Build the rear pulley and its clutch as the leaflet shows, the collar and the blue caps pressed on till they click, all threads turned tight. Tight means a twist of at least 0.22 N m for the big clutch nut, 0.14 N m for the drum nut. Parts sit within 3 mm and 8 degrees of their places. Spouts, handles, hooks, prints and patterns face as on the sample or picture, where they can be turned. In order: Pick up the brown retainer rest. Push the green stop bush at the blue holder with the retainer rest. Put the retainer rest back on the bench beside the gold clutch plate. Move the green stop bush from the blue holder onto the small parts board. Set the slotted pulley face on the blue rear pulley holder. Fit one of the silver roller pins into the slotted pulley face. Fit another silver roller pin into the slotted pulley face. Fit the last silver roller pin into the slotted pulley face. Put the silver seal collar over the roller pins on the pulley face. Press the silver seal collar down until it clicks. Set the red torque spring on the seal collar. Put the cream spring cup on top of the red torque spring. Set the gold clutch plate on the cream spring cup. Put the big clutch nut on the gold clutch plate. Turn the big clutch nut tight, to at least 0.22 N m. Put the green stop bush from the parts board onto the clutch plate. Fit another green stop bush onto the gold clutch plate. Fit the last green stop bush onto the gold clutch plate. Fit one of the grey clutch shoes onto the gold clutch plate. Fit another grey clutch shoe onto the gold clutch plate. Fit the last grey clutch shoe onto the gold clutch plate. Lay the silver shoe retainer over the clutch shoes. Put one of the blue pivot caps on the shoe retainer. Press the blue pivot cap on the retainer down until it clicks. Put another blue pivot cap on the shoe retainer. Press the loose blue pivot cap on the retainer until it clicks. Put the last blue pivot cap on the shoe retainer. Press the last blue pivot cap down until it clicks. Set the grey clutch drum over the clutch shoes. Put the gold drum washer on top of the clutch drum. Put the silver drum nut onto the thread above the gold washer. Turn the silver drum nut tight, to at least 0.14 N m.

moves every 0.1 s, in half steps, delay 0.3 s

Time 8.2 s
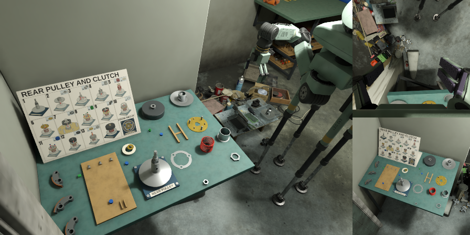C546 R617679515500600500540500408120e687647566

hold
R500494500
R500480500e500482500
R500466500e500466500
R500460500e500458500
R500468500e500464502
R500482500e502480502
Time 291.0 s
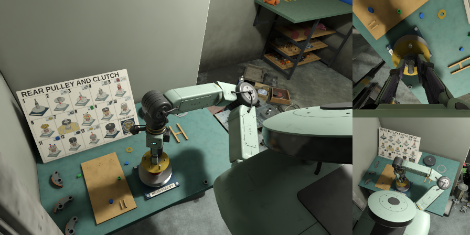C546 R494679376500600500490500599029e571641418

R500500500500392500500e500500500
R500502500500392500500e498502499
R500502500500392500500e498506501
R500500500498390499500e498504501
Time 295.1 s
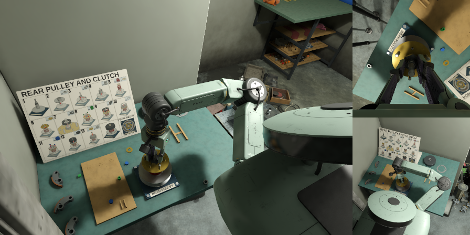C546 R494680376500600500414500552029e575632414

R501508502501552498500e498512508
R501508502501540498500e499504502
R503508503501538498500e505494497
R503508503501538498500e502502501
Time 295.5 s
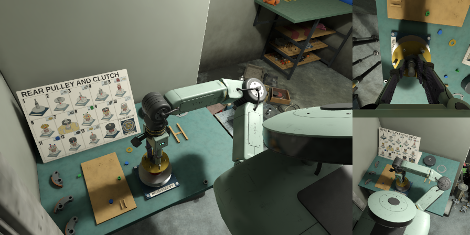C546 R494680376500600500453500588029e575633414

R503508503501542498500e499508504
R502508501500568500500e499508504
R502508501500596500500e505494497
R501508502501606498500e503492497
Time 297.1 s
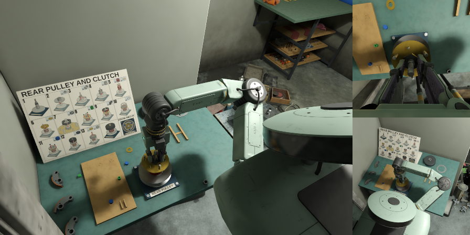C546 R494680376500600500599500517029e575633414

R501508502501554498500e504486493
R501508502501542498500
R501508502501538498500
R501508502500536500500
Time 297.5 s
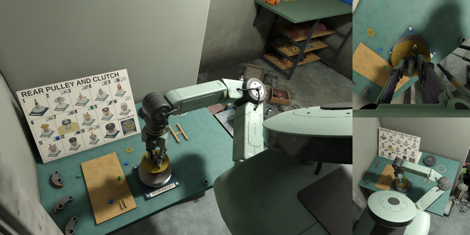C546 R494680376500600500591500458029e575631414

R502506501500534500500e503496497
R502500501501522498500
R500492500501500498500
R500490500500456500500e487526515
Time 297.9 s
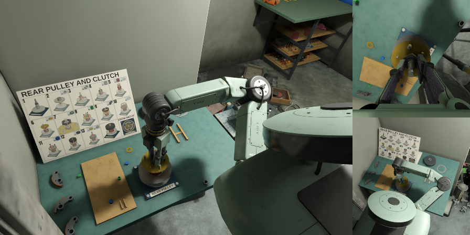C546 R494680376499600500576501435029e577628412

R500496500500414500500e477554528
R499502502500396500500
R500500500500390500500
R500500500500390500500e484528512
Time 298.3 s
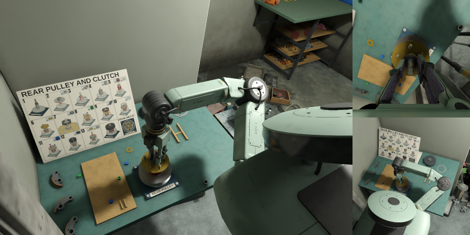C546 R494679376500600500592500461029e574633415

R500502500500390500500e498500499
R500500500500392500500e503492497
R500500500500390500500e496504501
R500500500500392500500e496502501
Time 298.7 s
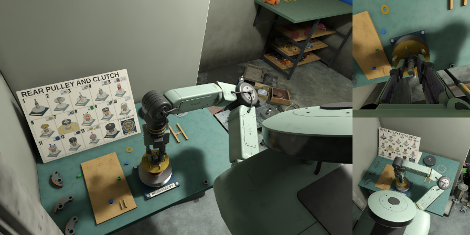C546 R494679376500600500591500542029e571640418

R500500500500392500500e501496498
R500500500500392500500e501496498
R500502500500392500500e500500500
R500500500500390500500e502496499
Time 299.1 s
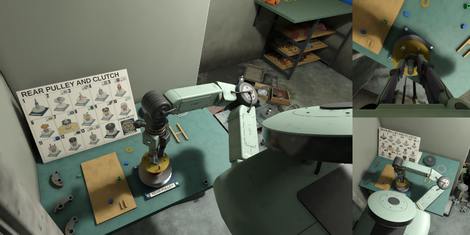C546 R494679376500600500530500595029e571640418

R500500500500388500500e498504501
R500500500500390500500e497508503
R500500500500392500500e501498498
R500500500500392500500e503492497
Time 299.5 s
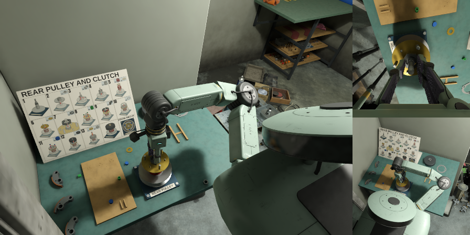C546 R494679376500600501449500586029e571640418

R500500500500390500500e498504501
R500500500500392500500e498504501
R500502500500390500500e501498498
R500500500500392500500e500500500
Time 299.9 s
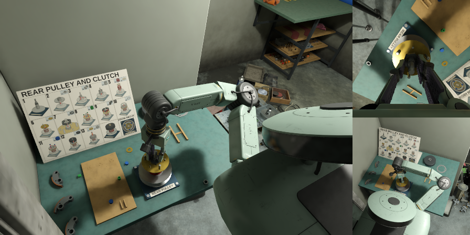C546 R494679376500600501402500521029e571640418

R500500500501390498500e498498499
R500500500501390498500e501494498
R500500500498392499500e499504502
R500500500498392499500e499508504
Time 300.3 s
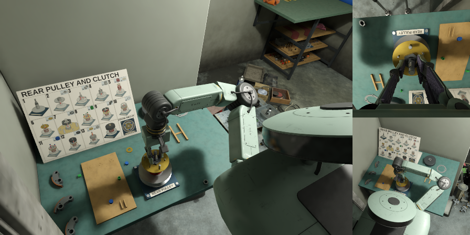C546 R494679376500600501419500442029e571640418

R500500500500400500500e497508503
R500500500500434500500
hold
hold
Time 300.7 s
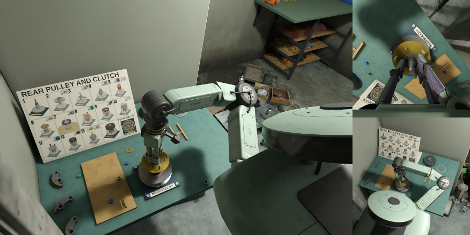C546 R494679376500600500486500401029e570641418

hold
R500506500
R500512500e504498499
R500512500
R500510500500508500500
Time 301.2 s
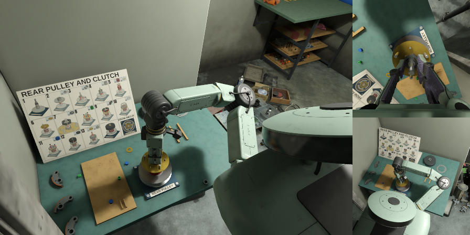C546 R494679376500600500496500400029e570643419

R500510500500546500500
R500510500500586500500
R500510500500606500500
R500510500501606498500e515468486
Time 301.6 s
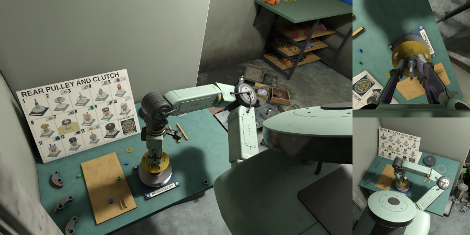C546 R494680376500600500489500401029e571640418

R500510500501580498500e504486493
R500510500500552500500e504492495
R500510500500540500500e500502500
R499510502501538498500e494512506
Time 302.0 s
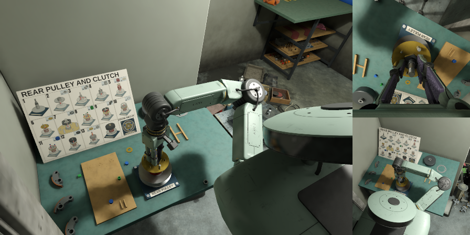C546 R494680376500600500425500434029e575633414

R499510502501538498500e497506503
R499510502500542500500e506490495
R499510502500568500500e503494497
R499510502501590498500e499502502
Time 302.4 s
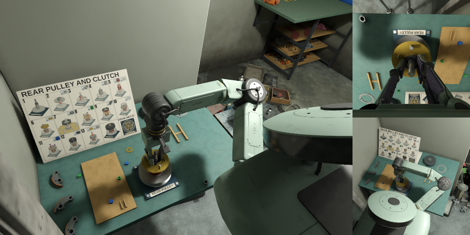C546 R494680376500600500408500460029e575633415

R500510500501580498500e496510505
R502510501502554501500e499506502
R501510502500540500500
R499510502501538498500e500500500
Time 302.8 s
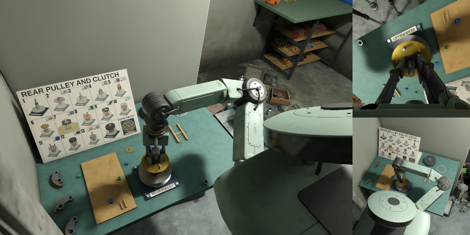C546 R494680376500600500401500511029e575633414

R499510502501538498500e494512506
R501510502500542500500e499504502
R502510501500568500500e502502501
R502510501500596500500e499508502
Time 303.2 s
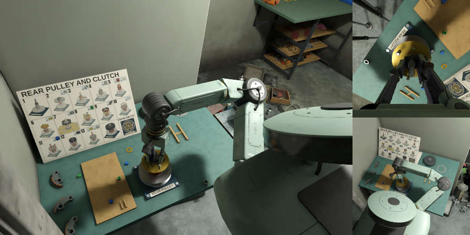C546 R494680376500600501409500541029e575633414

R499508502500608500500e502498499
R499508502501610498500e502496499
R502508501501612498500e499502502
R502508501500612500500e502502501
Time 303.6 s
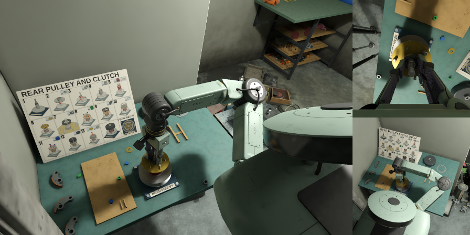C546 R494680376500600500445500584029e575632414

R501508502500612500500e502502501
R501508502500608500500e497510503
R501508502501580498500e497506503
R501508502501554498500e501496498
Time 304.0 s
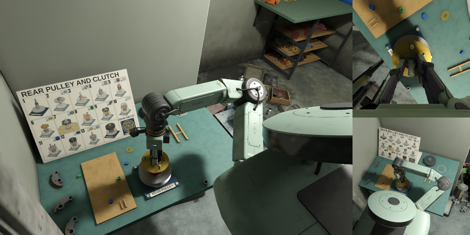C546 R494680376500600500525500597029e575632414

R501508502500540500500e500502500
R501508502500538500500e498512506
R502508501501538498500e499502502
R502508501501542498500e501496498
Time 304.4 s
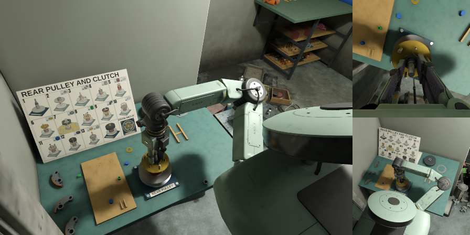C546 R494680376500600500571500570029e575632414

R502508501500568500500e502500499
R501508502500596500500e502502501
R501508502501608498500e501496498
R499508502501606498500e498498499
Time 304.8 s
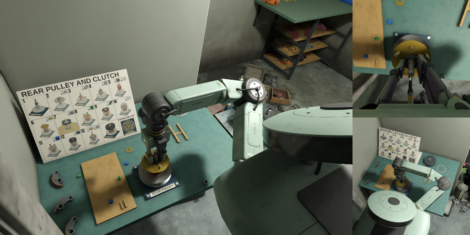C546 R494680376500600500590500544029e575632414

R500508500501578498500e499494498
R500508500500554500500e506486494
R499500502500494500500e499504502
Re494510505
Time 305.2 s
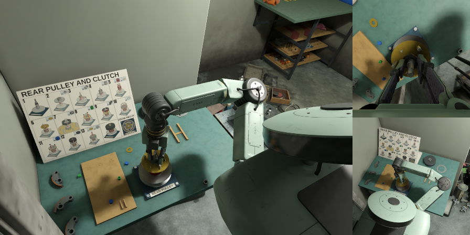C546 R494680376500600500596500470029e575631414

R498502499
hold
R501500498500500500500
R500500500
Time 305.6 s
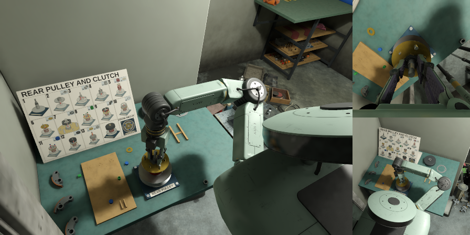C546 R494680376500600500595500468029e575632414

R500496500
R500492500500496500500
R500494500500462500500
R500498500500424500500
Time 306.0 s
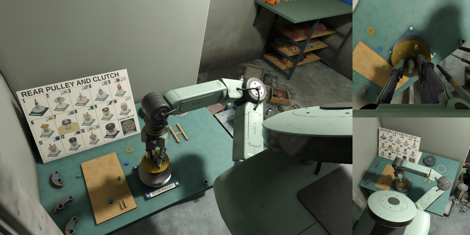C546 R494680376500600500595500468029e575631414

R500500500500408500500e476554524
R500500500500406500500e480540517
R500502500500404500500e492516506
R500502500500404500500e501496498
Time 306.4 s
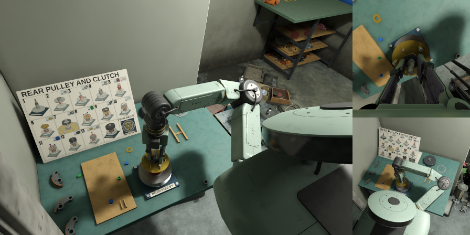C546 R494679376500600500599500516029e572639417

R500500500500404500500e503492497
R500500500500408500500e500500500
R500500500500440500500
R500500500500478500500
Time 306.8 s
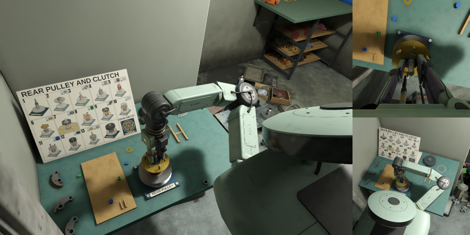C546 R494679376500600500563500577029e571640418

hold
R500500500
R500500500500500500504
R500504500
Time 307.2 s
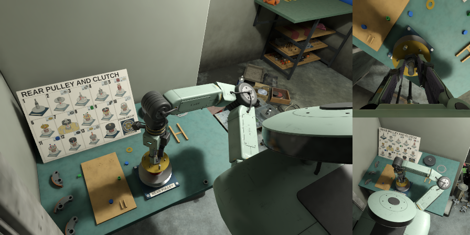C546 R494679376500600500540500592029e571641418

R502508501
R502512501
R500514500
R500520500
R500526500
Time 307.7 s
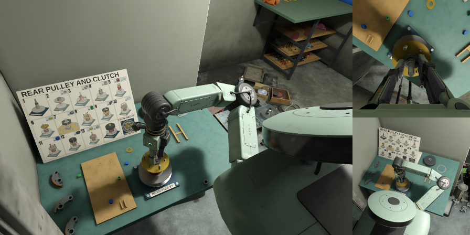C546 R494680376500600500540500592033e571642418

R500530500
R500532500
hold
hold
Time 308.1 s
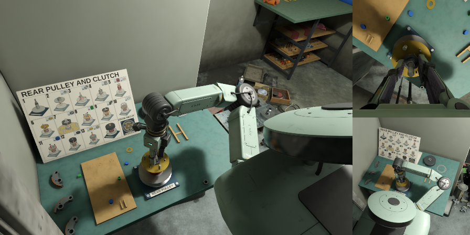C546 R494680376499600500540500592034e571642418

R500532500499508498500
R500532500499516498500
R500532500499520498500
R498502501500498500500
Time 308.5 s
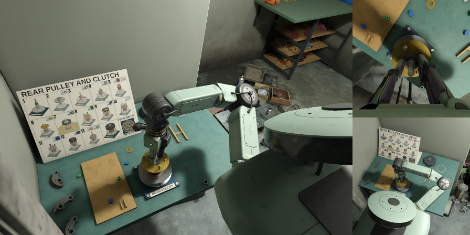C546 R494680376499600500542500591034e571642418

hold
hold
hold
hold
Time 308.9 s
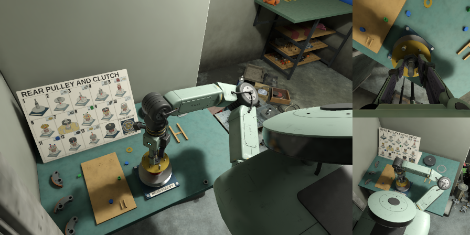C546 R494680376499600500543500590033e571641418

hold
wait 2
R500490500
R500474500
R498450499
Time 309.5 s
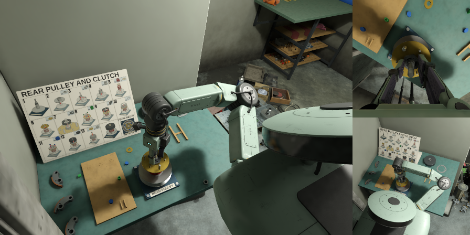C546 R494680376499600500544500590033e571641418

R494434498
R478438497500502500500
R458458493500506500489
R435492488501508498500
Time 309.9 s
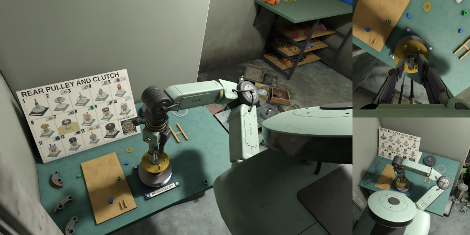C546 R493670376499600500544500590033e570636416

R420524488501508498500e425492494
R420550488500508500500e427510499
R426570488499508502500
R436584489499506502500
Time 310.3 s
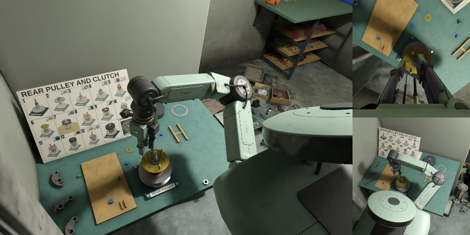C546 R480667374501600500548499588022e557630414

R442590491499506502500
R450588493
R456584493499504502500
R468562494
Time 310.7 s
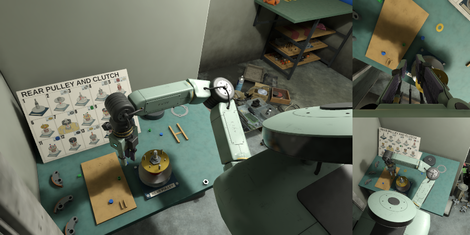C546 R466684371501600500553500585022e544636414

R478542495502502501500
R490520497502502501500
R498506499
R500502500499500502500
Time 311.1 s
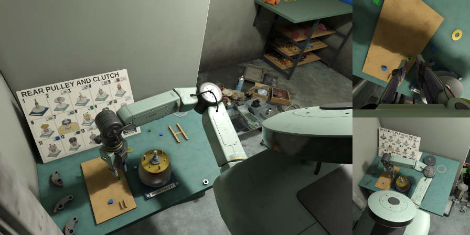C546 R458698370501600500554500584022e537641414

R500500500
hold
hold
hold
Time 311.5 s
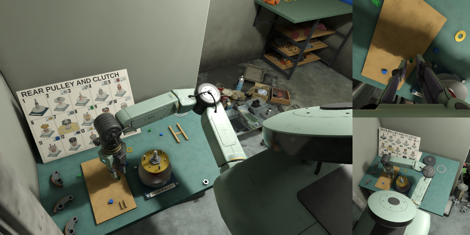C546 R458699370500600500555500584022e537641414

hold
R500506500
R500514500
R500524500
R500530500
R500528500
R500522500
